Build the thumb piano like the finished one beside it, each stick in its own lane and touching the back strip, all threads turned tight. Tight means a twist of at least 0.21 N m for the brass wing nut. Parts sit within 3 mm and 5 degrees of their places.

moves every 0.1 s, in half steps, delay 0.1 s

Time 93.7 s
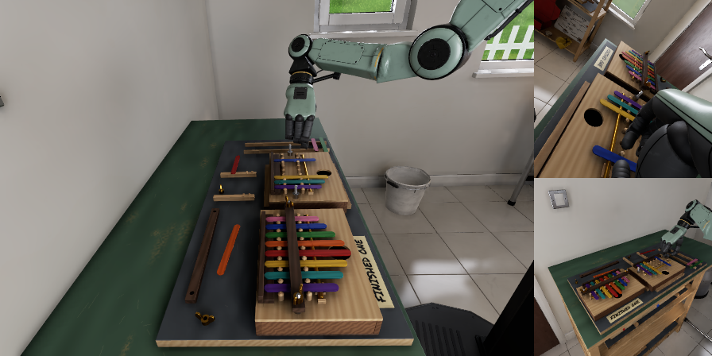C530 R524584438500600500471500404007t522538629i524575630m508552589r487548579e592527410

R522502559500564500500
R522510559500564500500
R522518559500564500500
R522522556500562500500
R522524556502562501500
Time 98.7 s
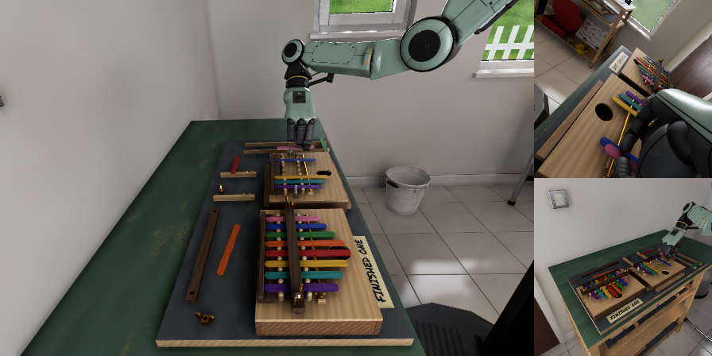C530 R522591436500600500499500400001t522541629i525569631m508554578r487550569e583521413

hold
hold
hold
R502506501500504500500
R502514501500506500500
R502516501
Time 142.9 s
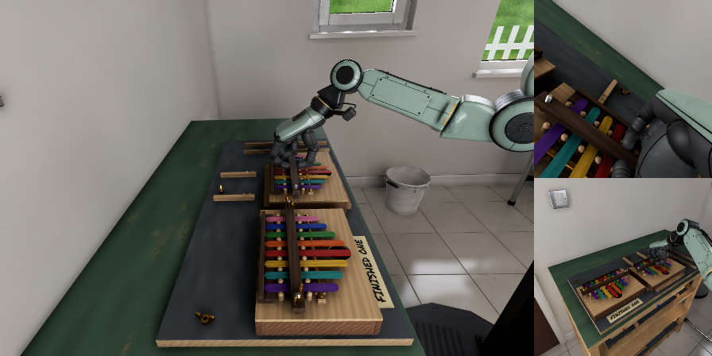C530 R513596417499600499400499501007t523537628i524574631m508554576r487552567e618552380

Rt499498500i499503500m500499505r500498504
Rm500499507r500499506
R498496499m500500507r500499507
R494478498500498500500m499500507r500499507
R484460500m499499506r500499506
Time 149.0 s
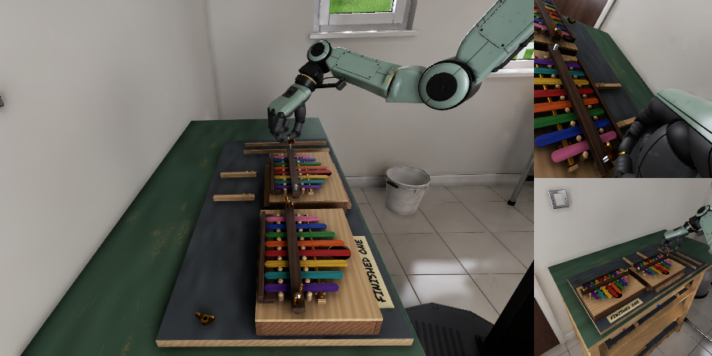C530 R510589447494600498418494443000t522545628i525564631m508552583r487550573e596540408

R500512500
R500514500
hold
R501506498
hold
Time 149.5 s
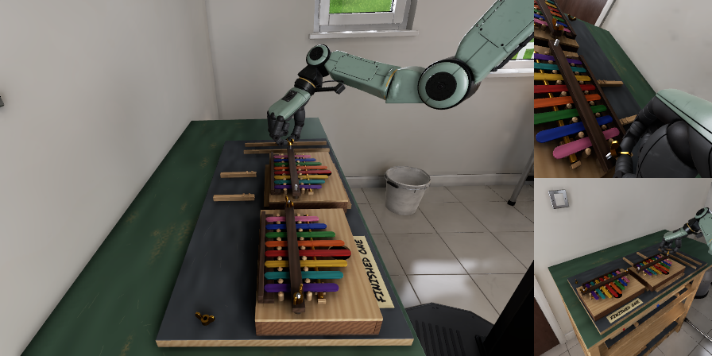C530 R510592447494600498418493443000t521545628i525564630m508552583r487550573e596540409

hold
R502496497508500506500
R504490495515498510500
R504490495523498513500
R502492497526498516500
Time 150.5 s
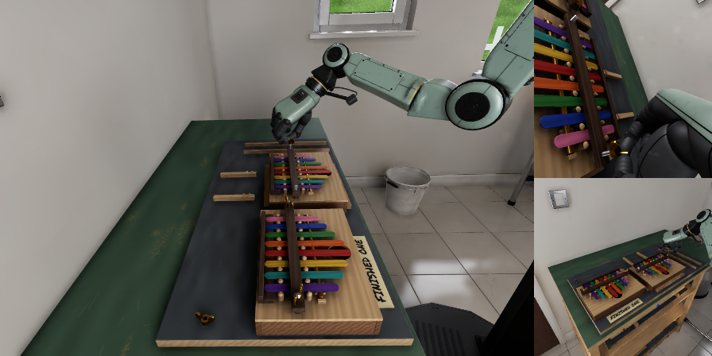C530 R510589447474592530420497439000t522545628i525564631m508552583r487550573e609549394

hold
hold
hold
hold
hold
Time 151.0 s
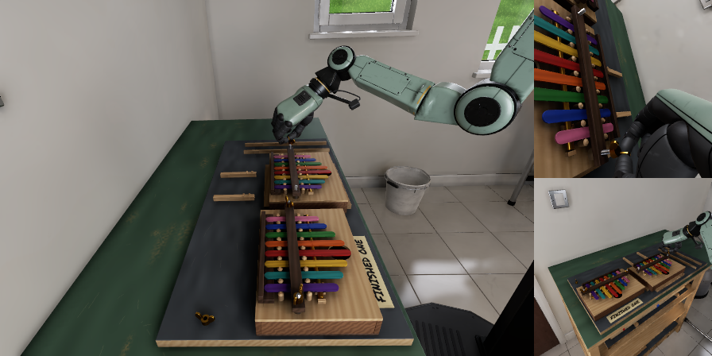C530 R510589448471590533421497439000t522545628i525564631m508552583r487550573e610549393

R499502502491502498500
R499504502484502495500
R499504502481502492500
R499504502481502492500
R499504502481502495500
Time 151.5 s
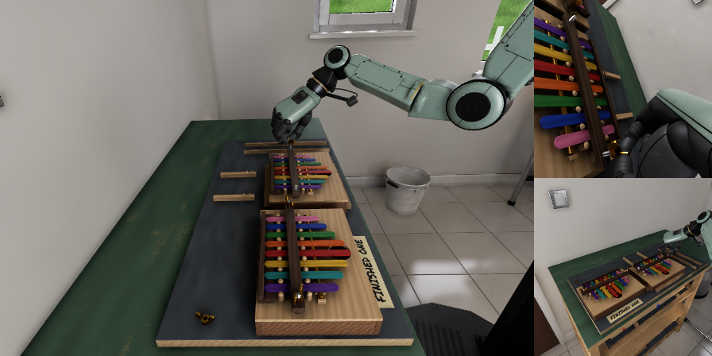C530 R510590447476594522420493441000t522545628i525564631m508552583r487550573e607548396

R500504500484504495500
R499506502490502497500
R500510500
R500512500
R500512500
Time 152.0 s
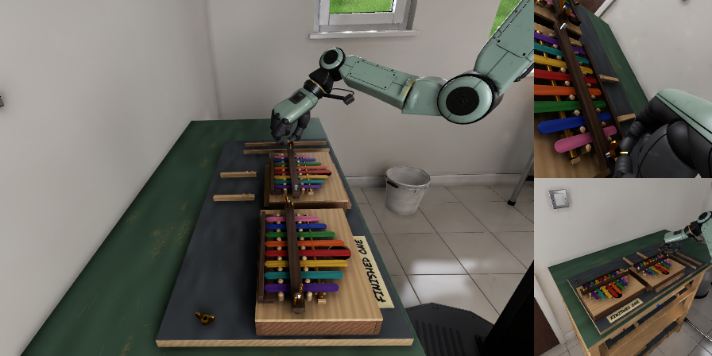C530 R510592447479597513419490443000t522545628i525564631m508552583r487550573e604546400

R500508500
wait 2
R500500500t501501500i500499499
R501498498t500500501i500499500
R501496498t500499500i500501500
R500494500
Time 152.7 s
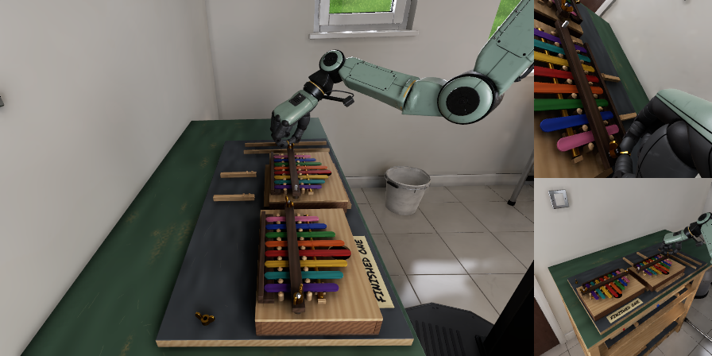C530 R510593447479597513419490443000t522545628i525564631m508552583r487550573e604546400

R500490500t500499499i500501499
R500484500t500498500i500501500
R500480500t500495500i499505500
R503478500500500497500t501491501i499510500m500500503r500499503
R508476499493500487500t501489501i499512500m500499504r500499505
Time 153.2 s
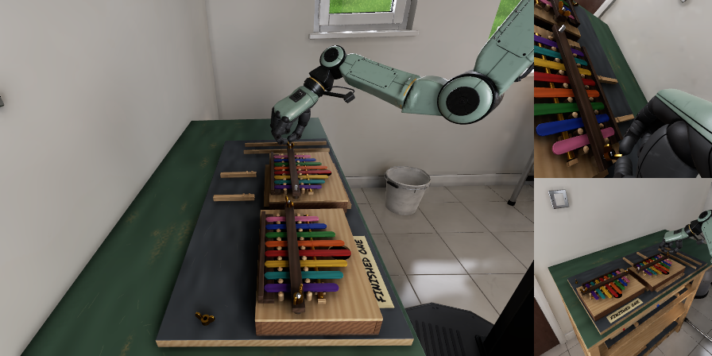C530 R510589447478597513419490443000t521542628i525567631m508552583r487550573e604546400

R515476497485498478500t501489501i499512500r500499505
R520482498483498473500t500489501i498511500m499501503
R521486499483500473500t499489503i498511500m499501503
R512492497488500483500t496489509i498511505r500500501
R504496498t496489513i498507508m500500501
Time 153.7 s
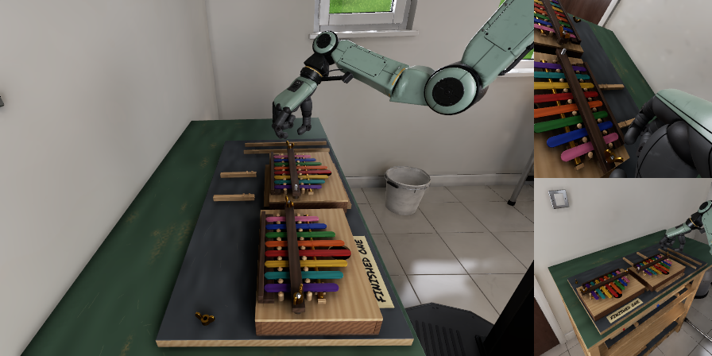C530 R515584446499600501418499443028t522523631i522587631m508552589r487548579e597541407

Rt499491514i498510514
Rt502491510i499507513
Rt502489505i499510509
Rt502489502i500510504
Rt500488501i500512502
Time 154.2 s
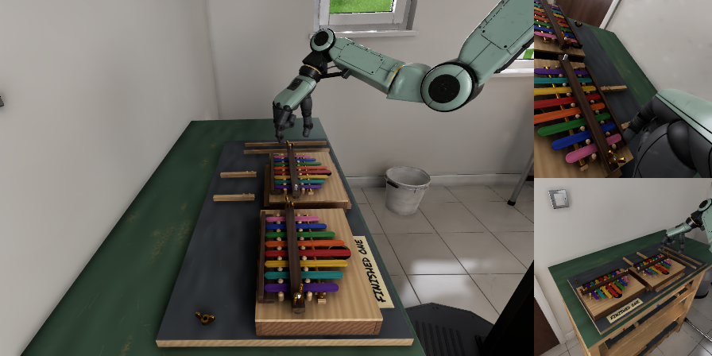C530 R516584446500600500418500443050t521508648i519602649m508552590r487548580e597541407

Ri500509500
R506502499t498496500
R527508504t499500500
R544514509
R532516515
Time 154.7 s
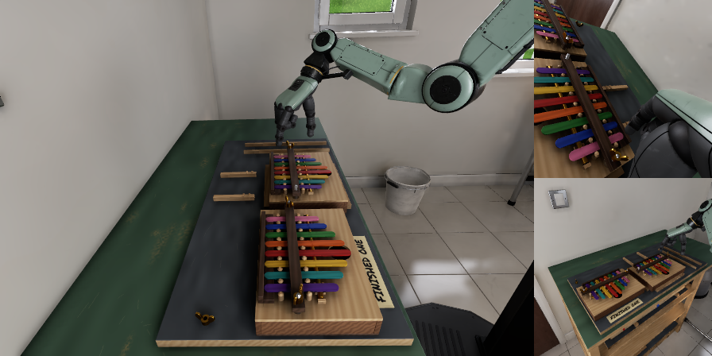C530 R518584446500600500418500443067t520497649i519614650m508552590r487548580e599542407

R512514517501500498500
R497508516
R490504515
R492502519
R497498523
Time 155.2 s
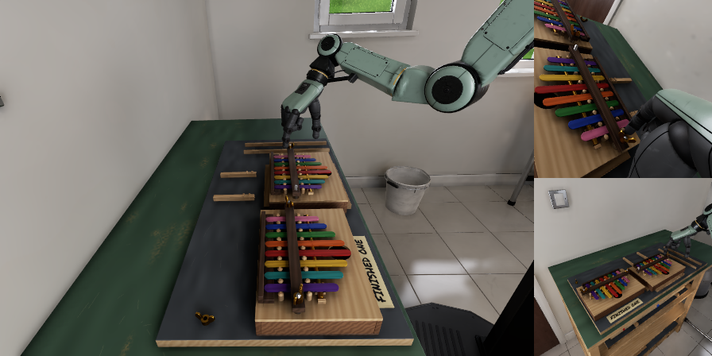C530 R521588450500600500418500443067t520497649i519615650m508552590r487548580e600542408

R504498527
R512500523
R520500516i500498501
R525500510500500500500
R527500501i500495502
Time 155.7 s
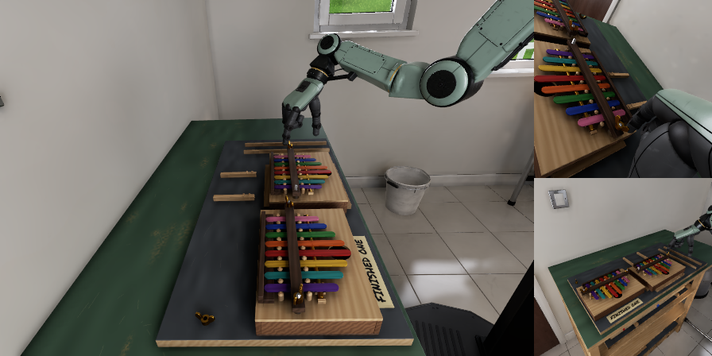C530 R524587456500600500418500443069t520497649i519619649m508552590r487548580e600540412

R527500491i501493502
R522502482
R514502476i502494501
R507502472
R497500472
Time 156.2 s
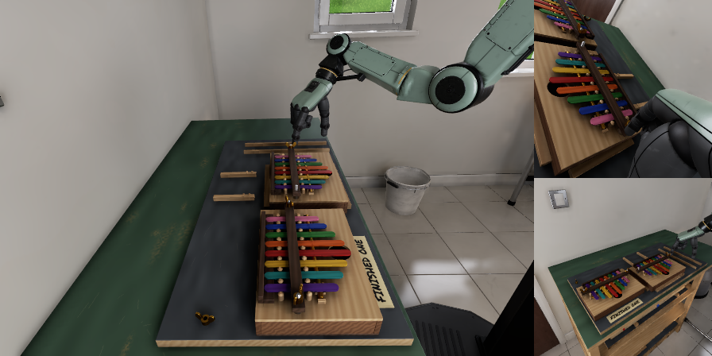C530 R529588453500600500418500443065t520497649i519611651m508552590r487548580e604544407

R487500474i502502500
R481500479i501504499
R475500490i501505499
R471500497i500507499
R472500506i500509499
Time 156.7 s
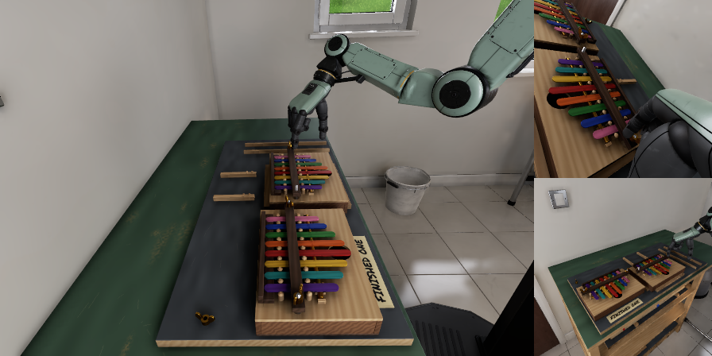C530 R526588448500600500418500443063t520497649i521607651m508552590r487548580e603544406

R476500517i498509498
R482498526i498507498
R491498531i497505498
R502498530
R513500526i498498500
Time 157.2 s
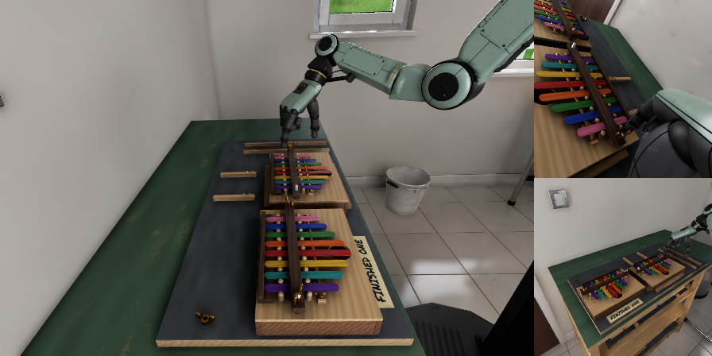C530 R521588453500600500418500442070t520497649i520620648m508552590r487548580e598540411

R521500519i499496501
R525500510i500494502
R527500498i501494502
R525500492i501497501
R521502483
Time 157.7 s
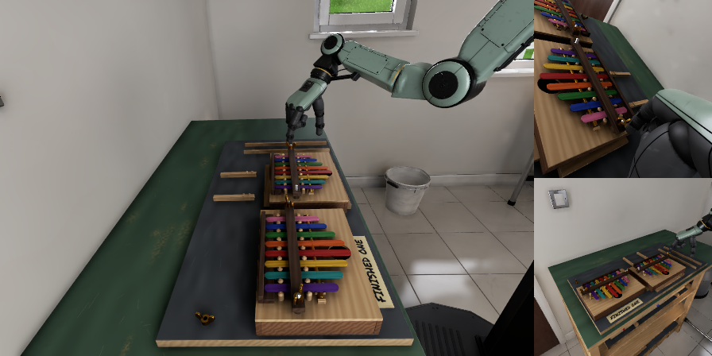C530 R527588456500600500418500443067t520497649i518615650m508552590r487548580e602542410

R513500480
R507500475
R498500473
R488502473i502502500
R480502477
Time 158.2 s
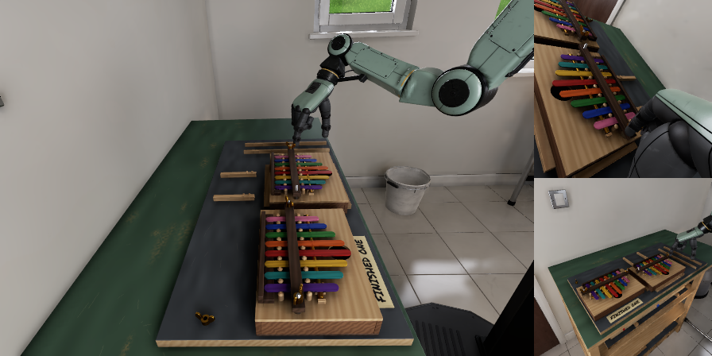C530 R529588451500600500418500443066t520497649i518612650m508552590r487548580e604544406

R474500487i502504500
R471500497i501507499
R471500507
R478500515i499506498
R485498519i498505498
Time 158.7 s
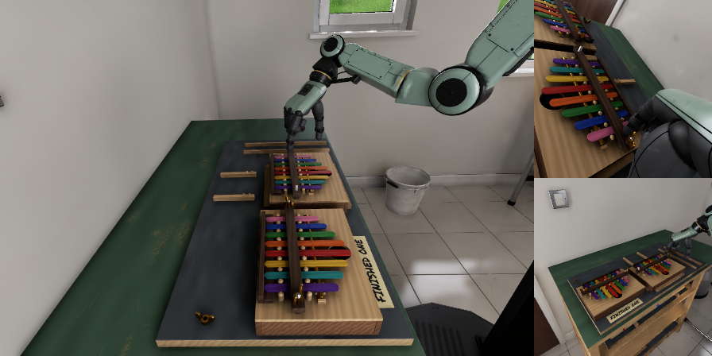C530 R522588449501600500418500442067t520497649i522614651m508552590r487548580e600542408

R493498518
Ri497501500
Ri497499500
Ri498497500
Ri499496501
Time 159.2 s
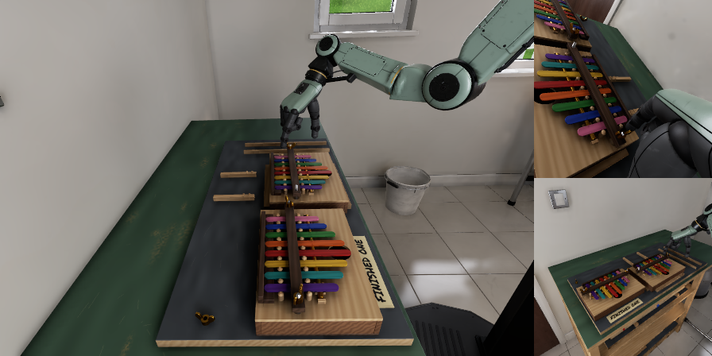C530 R521588452500600500418500442069t520497649i519619649m508552590r487548580e599541409

Ri499495501
Ri499495501
R499500504i499495501
R498502509i500495501
R500502516
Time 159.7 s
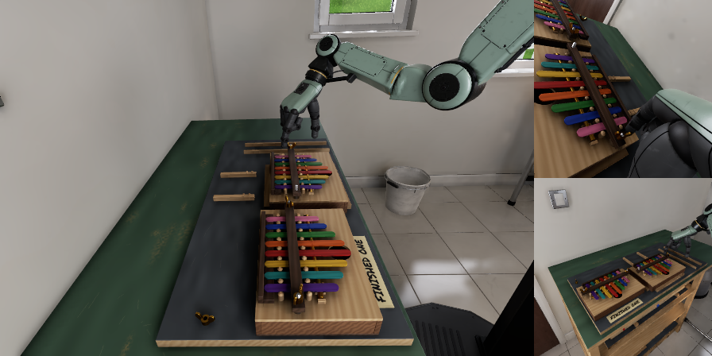C530 R521588452500600500418500442068t520497649i519616650m508552590r487548580e599541410

R508500522
R517500521
R522500515
R526500506
R527500496
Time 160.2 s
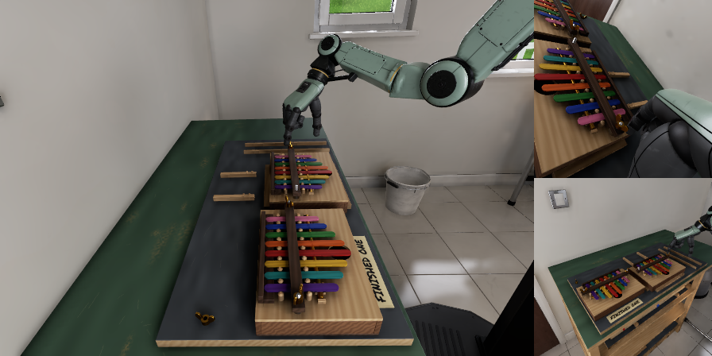C530 R524588457500600500418500443067t520497649i518615650m508552590r487548580e600541412

R524500486
R519500479i502496501
R512500476
R504502473i503498500
R493502474i503501500
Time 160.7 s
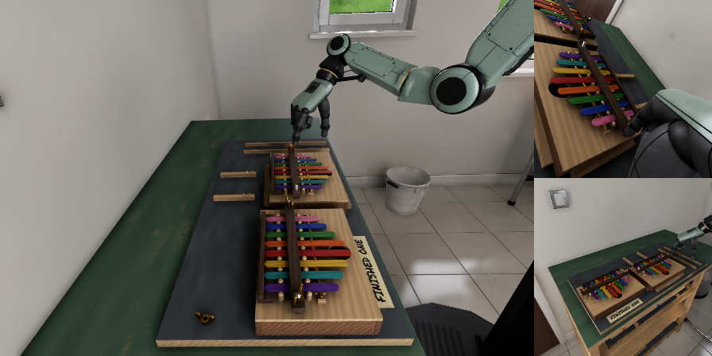C530 R529588453500600500418500443065t520497649i518611651m508552590r487548580e604543408

R484502475i503504500
R475500483i501506499
R472500493i500506499
R472498503i500508499
R476498511i499508499
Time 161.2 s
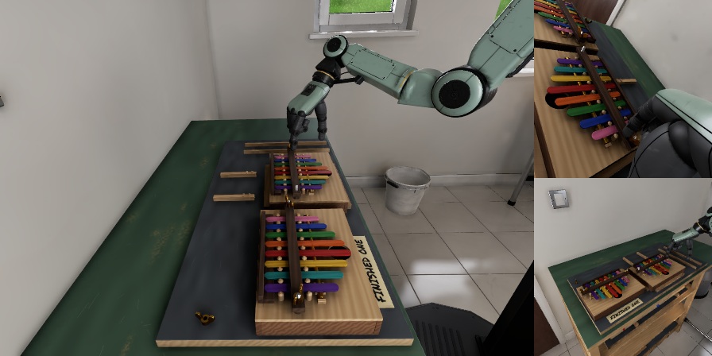C530 R524588448500600500418500443065t520497649i522611651m508552590r487548580e601543406

R479500519
R487500526i498505498
R497500529i497502499
R506498528i497500499
R515500522i497497500
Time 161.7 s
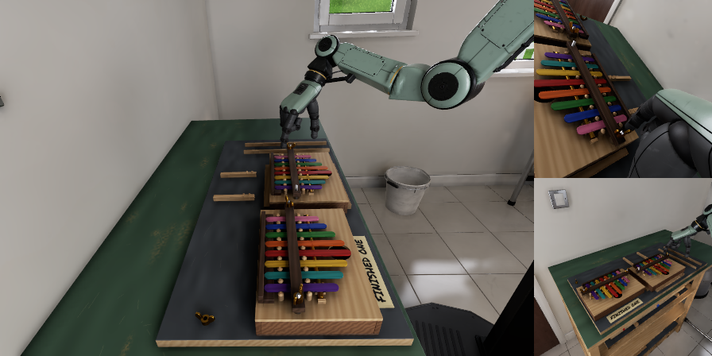C530 R521588454500600500418500442070t520497649i520620649m508552590r487548580e598540411

R523500516i498495501
R527500508i499494501
R527500498i500493502
R524500489i501493502
R521500481i502493502
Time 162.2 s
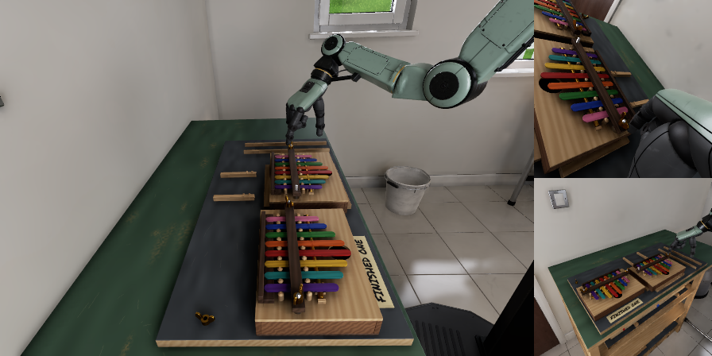C530 R526588456500600500418500443069t520497649i517618649m508552590r487548580e601541411

R514502476
R505502471i503496501
R495500471
R486502473i503502500
R477502481i502504500
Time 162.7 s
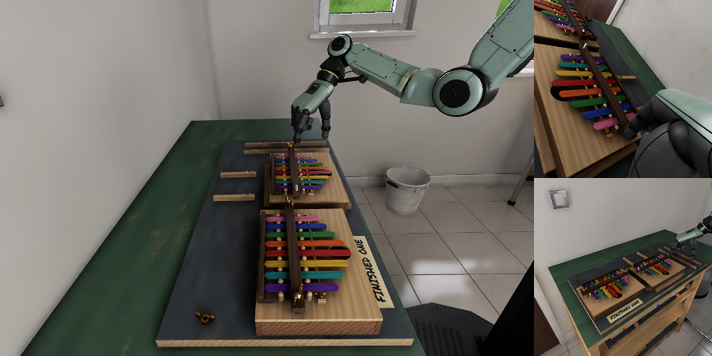C530 R529588450500600500418500443064t520497649i519609651m508552590r487548580e604544405

R472500490i501505500
R472500500i500507499
R474500510i499508498
R478498518i498507498
R484498526i498506498
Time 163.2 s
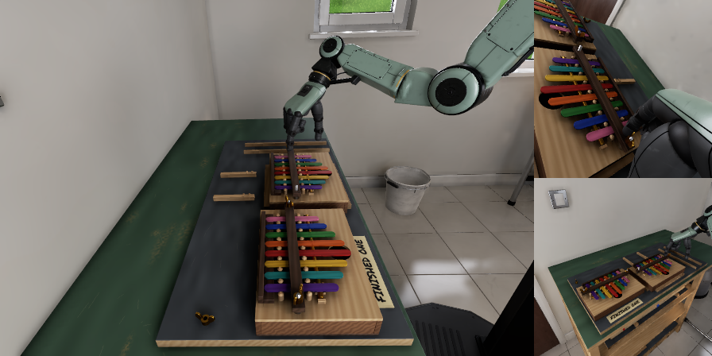C530 R523589449501600500418500442066t520497649i522612651m508552590r487548580e601543407

R494500526i497504499
R502500522
R506500515i498499500
R505498509i499496501
R502492501i499495501
